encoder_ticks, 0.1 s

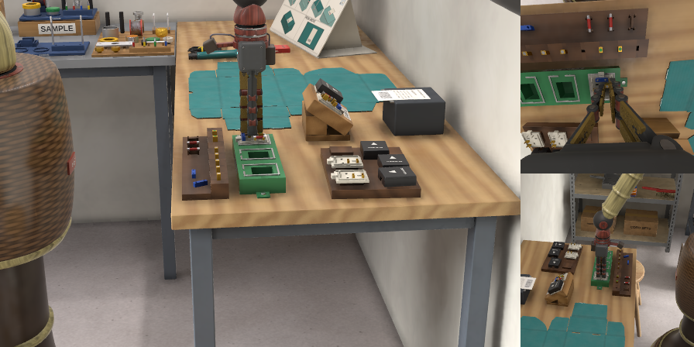R joints -12 22 37 93 0 28 7, 549 110 60, 0 0 -100, -8 100 0, 8. Torso joints 226. Base. Camera 569 -1565 603, 0 93 -36, 100 0 -1
1913,2293,2472,3108,2049,2364,2132,8,226,0,0,2048

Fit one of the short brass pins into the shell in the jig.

1913,2293,2472,3108,2049,2364,2132,23,226,0,0,2048
